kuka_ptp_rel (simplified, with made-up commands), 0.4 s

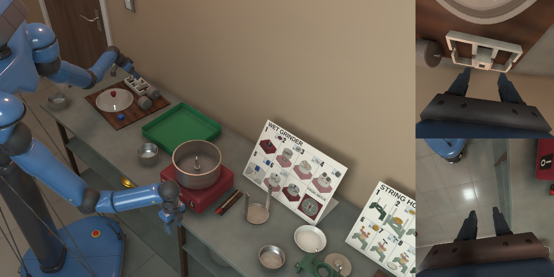R joints 6 24 88 0 -111 41, 568 -268 919, 0 0 -100, 73 68 0, 36. L joints 74 39 50 19 -66 -41, 323 835 881, 40 30 -87, -61 80 0, 62. Torso joints 712. Base. Camera 656 -1190 2278, 4 72 -69, 100 -5 0

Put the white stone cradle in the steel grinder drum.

R: PTP_REL {A1 -0.01, A2 0.05, A3 -0.11, A4 -0.01, A5 0.04, A6 0.01}
L: PTP_REL {A1 -0.38, A2 -0.05, A3 -1.53, A4 0.07, A5 1.61, A6 -0.18}
